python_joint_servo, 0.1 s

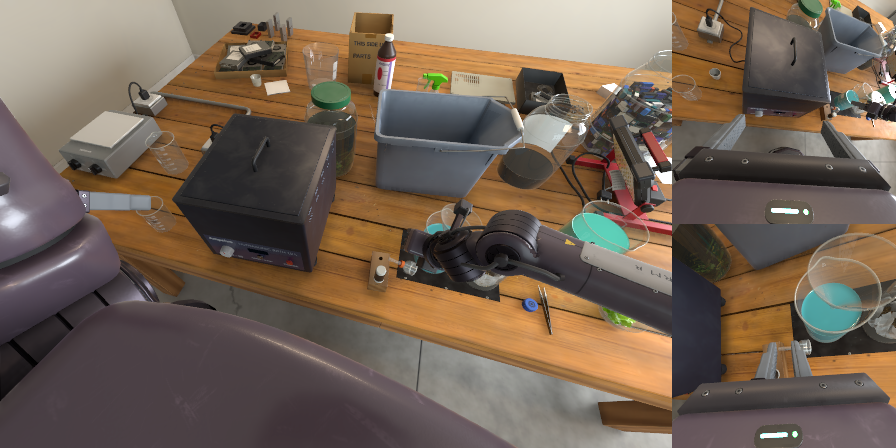R joints 79 31 -101 108 -46 -37 -35, 499 10 171, 50 30 -81, 19 -95 -23, 20. L joints 158 10 65 143 83 36 -52, 206 438 418, 67 -11 -73, 15 -95 29, 110. Torso joints 788. Base. Camera 119 33 728, 51 25 -82, 44 -90 0
right.servo_j([1.372, 0.544, -1.765, 1.891, -0.798, -0.654, -0.614])
right.gripper.move(0.020)
left.servo_j([2.749, 0.182, 1.130, 2.491, 1.457, 0.633, -0.906])
left.gripper.move(0.110)
torso.move(0.788)
base.move(0.000, 0.000, 0.000)

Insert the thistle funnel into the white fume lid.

right.servo_j([1.321, 0.568, -1.736, 1.894, -0.776, -0.663, -0.511])
right.gripper.move(0.023)
